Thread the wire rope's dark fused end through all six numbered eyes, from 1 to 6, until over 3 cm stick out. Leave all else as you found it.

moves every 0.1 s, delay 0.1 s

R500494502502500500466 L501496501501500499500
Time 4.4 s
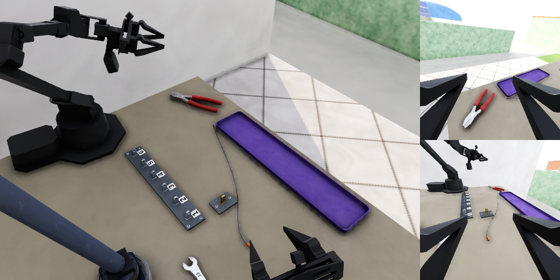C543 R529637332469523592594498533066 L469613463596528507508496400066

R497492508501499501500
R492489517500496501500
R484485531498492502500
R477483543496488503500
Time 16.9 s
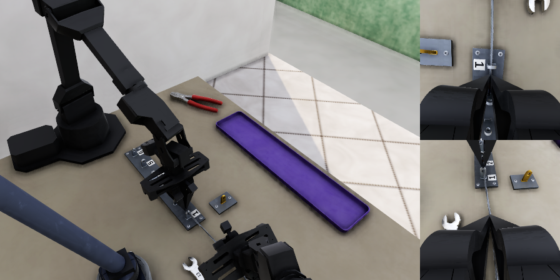C543 R506661341466574558586499551000 L485664367509599491417502444001

R497493509502500500500 L500492500
R496493511 L499492502
R495493511 L499491504
R494493513 L498491506
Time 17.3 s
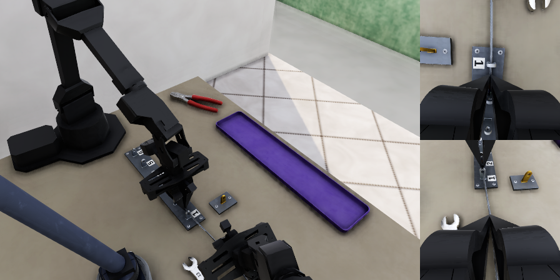C543 R506661342466574558586499551000 L485664367509599491417502444001

R492493515 L496491508498499498500
R494493514 L497491506
R496493511503500499500
hold
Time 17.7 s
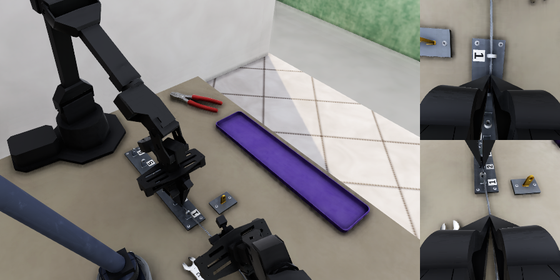C543 R504661344466574558586500551000 L483664370509599491417502444001

hold
L503492499
L503492499498499497525
hold
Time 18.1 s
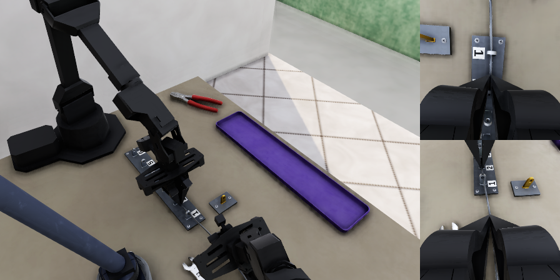C543 R504661345467574558586498551000 L482664370509599491417502444001

hold
L503491499
L503491499498500498500
hold
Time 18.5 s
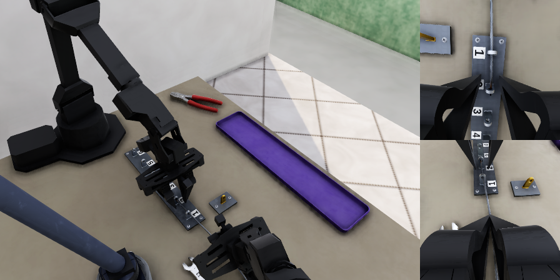C543 R504661345467574558586498551000 L482664370509599491418503443026

R498493506
R494494511 L501490503
R490494516503499501500 L498490507
R484494520503497501500 L494489512498499497500
R482494522504496502500 L491490514497499497492
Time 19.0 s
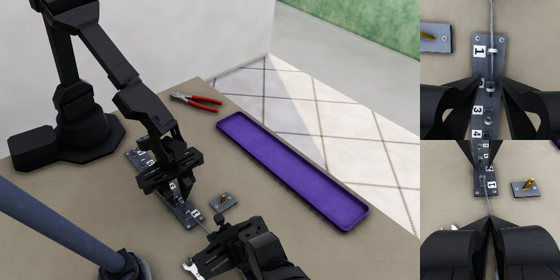C543 R503661346467574558586499551000 L482664371509599491418502443026

R484494518 L491490512
R489493513 L494491509
L497492505
R496492507
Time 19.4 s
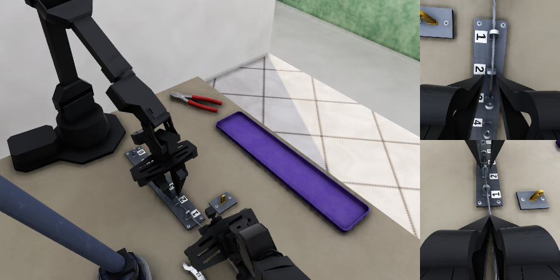C543 R499662350464573558584498554000 L478663375510599490418503443018

hold
R497493506502500500524 L502493499498500497482
hold
hold
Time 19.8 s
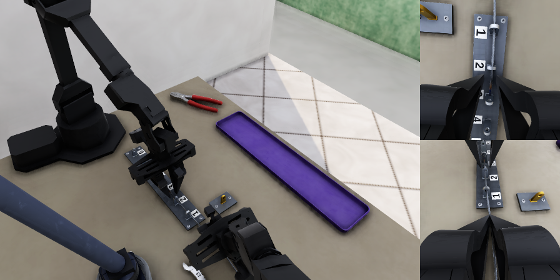C543 R498662351464573558584499554005 L478663376510599490418503443016

hold
hold
hold
hold
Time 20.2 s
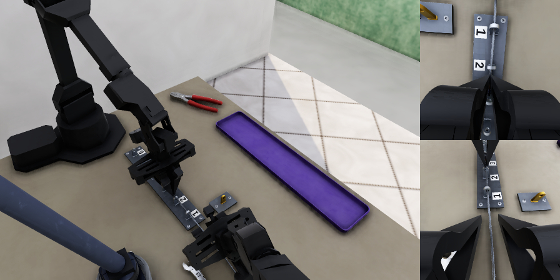C543 R498662351464573558584499554024 L478663376511599490418503443001

hold
R505491498503500501512 L502493500497500497500
R512490491503499502500 L501494502495499496500
R520493480 L500494503
R525491475502500504500 L499494504496499496500
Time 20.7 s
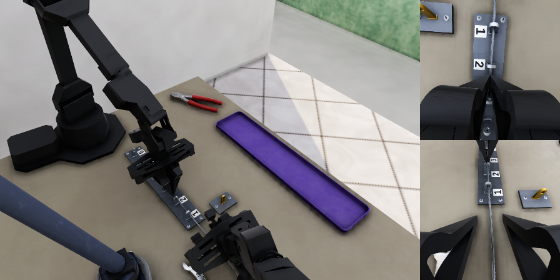C543 R499663349463573557583498556036 L477663377512599488418503443001

R522492476502500505500 L497493506
R516492480 L496493508
R510491488 L497493507
hold
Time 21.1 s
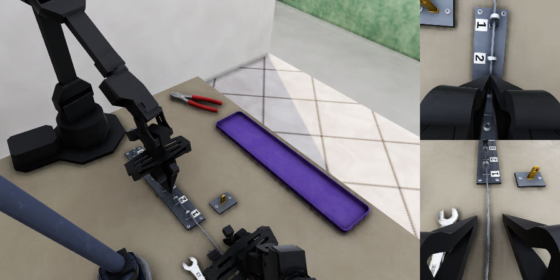C543 R507665341461572557583501556036 L475663379513598487418503443001

hold
hold
R499494501502500500486 L503494499
R499499499501500500464 L503494499498500498525
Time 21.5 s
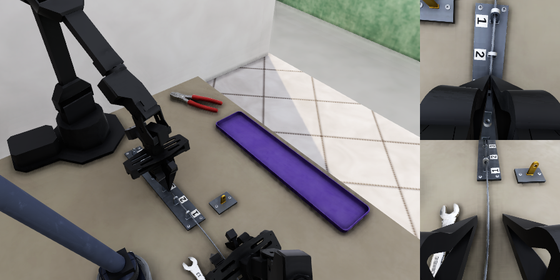C543 R507665340460572557583502556035 L475663380513598487418503442001

R499501499
hold
hold
hold
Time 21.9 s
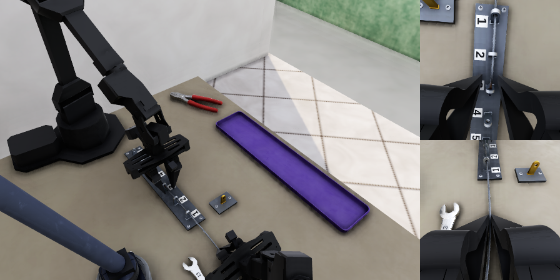C543 R507665339460572557583501556002 L475663380513598486418503443026

hold
R498498501 L502494500
R495495508 L499494504500500499500
R491492516501500499500 L495495509501500500500
R486489523501500498500 L491495514502500500500
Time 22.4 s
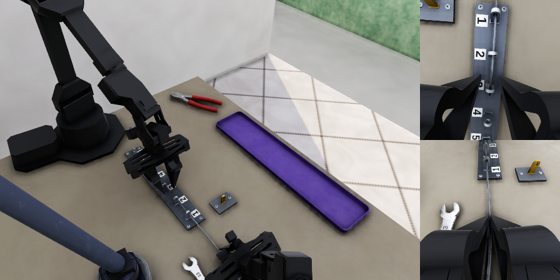C543 R507666339460572557583502556001 L475663380513598487418503443026

R483488526 L488496518502501501492
R486490521501499498500 L489496516
R491492515 L492496513501501500500
L496496507
